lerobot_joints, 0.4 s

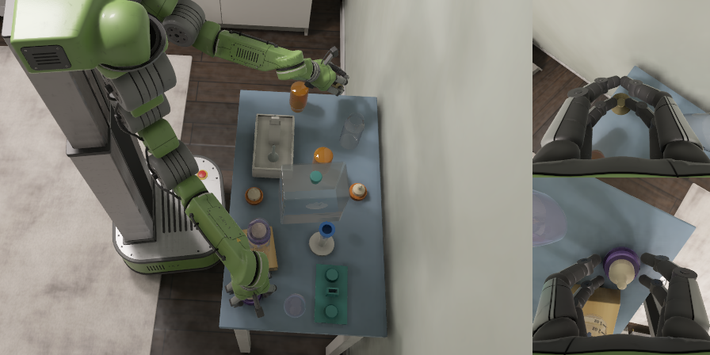R joints 59 -16 40 68 145 111 -108, 298 -512 26, 0 0 -100, -98 -21 0, 55, tips 18 -36 147, 18 35 147, -18 35 147, -18 -35 147. L joints -25 -16 54 51 125 64 -43, 639 84 108, 69 21 -69, 39 -91 11, 0, tips 18 5 146, 18 -8 146, -18 -12 146, -18 13 146. Torso joints 821. Base. Camera 286 -808 1407, 6 41 -91, 99 -12 1
{"right_j1.pos": 59.4, "right_j2.pos": -15.5, "right_j3.pos": 39.8, "right_j4.pos": 68.0, "right_j5.pos": 145.3, "right_j6.pos": 111.2, "right_j7.pos": -107.7, "right_grip.pos": 44, "right_thumb_x.pos": 18.4, "right_thumb_y.pos": -35.8, "right_thumb_z.pos": 146.6, "right_index_x.pos": 18.4, "right_index_y.pos": 35.3, "right_index_z.pos": 146.6, "right_middle_x.pos": -18.4, "right_middle_y.pos": 35.3, "right_middle_z.pos": 146.6, "right_ring_x.pos": -18.4, "right_ring_y.pos": -35.2, "right_ring_z.pos": 146.6, "left_j1.pos": -25.2, "left_j2.pos": -16.0, "left_j3.pos": 53.9, "left_j4.pos": 50.5, "left_j5.pos": 125.1, "left_j6.pos": 64.4, "left_j7.pos": -43.2, "left_grip.pos": 0, "left_thumb_x.pos": 18.4, "left_thumb_y.pos": 4.7, "left_thumb_z.pos": 145.7, "left_index_x.pos": 18.4, "left_index_y.pos": -8.3, "left_index_z.pos": 146.0, "left_middle_x.pos": -18.4, "left_middle_y.pos": -12.4, "left_middle_z.pos": 146.3, "left_ring_x.pos": -18.4, "left_ring_y.pos": 12.9, "left_ring_z.pos": 146.2, "t1.pos": 820.8, "forward.pos": 0.0, "left.pos": 0.0, "turn_left.pos": 0.0}

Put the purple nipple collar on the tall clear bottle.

{"right_j1.pos": 59.4, "right_j2.pos": -15.6, "right_j3.pos": 39.4, "right_j4.pos": 68.0, "right_j5.pos": 145.8, "right_j6.pos": 110.2, "right_j7.pos": -107.3, "right_grip.pos": 42, "right_thumb_x.pos": 18.4, "right_thumb_y.pos": -34.0, "right_thumb_z.pos": 146.9, "right_index_x.pos": 18.4, "right_index_y.pos": 33.8, "right_index_z.pos": 147.0, "right_middle_x.pos": -18.4, "right_middle_y.pos": 33.8, "right_middle_z.pos": 147.0, "right_ring_x.pos": -18.4, "right_ring_y.pos": -34.0, "right_ring_z.pos": 146.8, "left_j1.pos": -25.2, "left_j2.pos": -16.0, "left_j3.pos": 53.9, "left_j4.pos": 50.5, "left_j5.pos": 125.1, "left_j6.pos": 64.4, "left_j7.pos": -43.1, "left_grip.pos": 0, "left_thumb_x.pos": 18.4, "left_thumb_y.pos": 2.5, "left_thumb_z.pos": 144.6, "left_index_x.pos": 18.4, "left_index_y.pos": -4.5, "left_index_z.pos": 144.5, "left_middle_x.pos": -18.4, "left_middle_y.pos": -7.8, "left_middle_z.pos": 144.8, "left_ring_x.pos": -18.4, "left_ring_y.pos": 8.4, "left_ring_z.pos": 144.7, "t1.pos": 820.8, "forward.pos": 0.0, "left.pos": -0.1, "turn_left.pos": 0.0}
